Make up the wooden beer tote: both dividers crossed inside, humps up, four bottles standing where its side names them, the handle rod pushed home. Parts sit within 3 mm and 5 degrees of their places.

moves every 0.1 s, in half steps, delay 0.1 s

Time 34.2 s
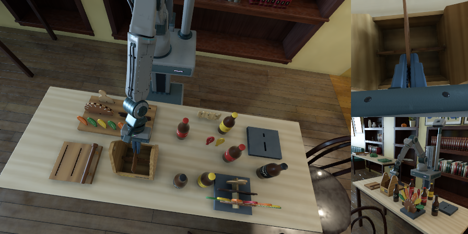C563 R475688298495589454401501513003e490567379

hold
R500500500
hold
hold
R500522500500498500500
R500546500
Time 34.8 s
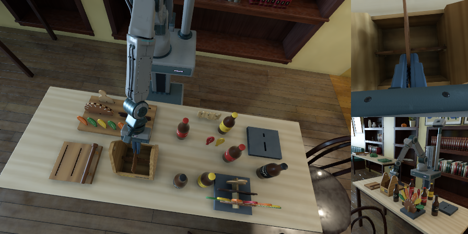C563 R475689298495589454401501513003e488568378

R497562501
R498558499499500497500
R500548500
R500536500
R500528500
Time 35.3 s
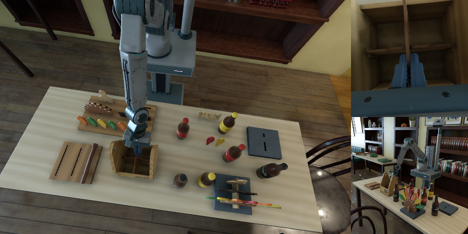C563 R474702298496589454401502512003e478576371

R500522500
hold
R500504500
hold
hold
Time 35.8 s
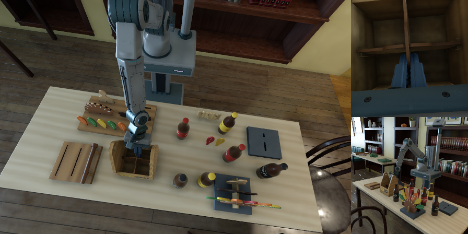C563 R474706298496589454401502512003e477578370

R500500500
hold
hold
hold
R500500500500500500515
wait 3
